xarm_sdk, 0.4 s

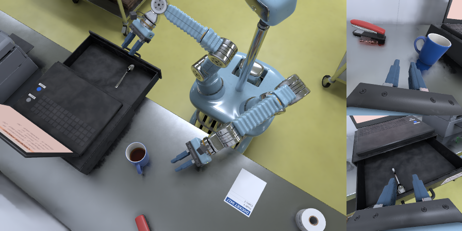R 342 -440 124, 79 -27 -55, -28 -96 7, 40. L 638 5 66, 79 -48 -39, -51 -86 3, 25. Camera 804 149 1037, -31 -25 -92, -56 83 -4
right.set_servo_cartesian([341.8, -439.8, 124.1, 173.2, -56.5, -10.4])
right.set_gripper_position(360)
left.set_servo_cartesian([638.4, 5.1, 66.2, 176.2, -67.0, -27.0])
left.set_gripper_position(223)

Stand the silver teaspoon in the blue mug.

right.set_servo_cartesian([417.0, -436.4, 100.0, 177.4, -45.2, -3.1])
left.set_servo_cartesian([587.9, 69.2, 79.1, 178.0, -57.3, -16.4])
